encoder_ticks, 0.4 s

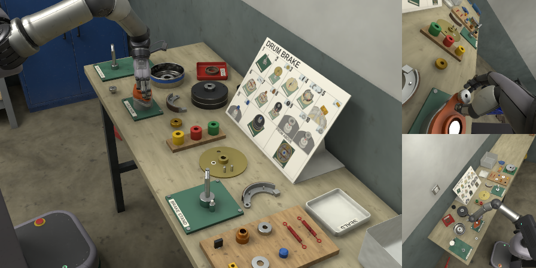R joints 117 18 30 88 117 82 -14, 473 -192 94, 1 0 -100, -51 -86 0, 35, tips 13 15 104, 20 63 106, 5 63 106, -8 34 51. Torso joints 836. Base. Camera -152 -1407 898, 47 66 -59, 82 -58 0
3376,2249,2393,3047,3377,2982,1891,35,13,15,104,20,63,106,5,63,106,-8,34,51,836,0,0,2048

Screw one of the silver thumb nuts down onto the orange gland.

3519,2306,2301,3375,2892,2714,1617,36,13,15,104,20,63,106,5,64,106,-8,34,55,836,0,0,2048
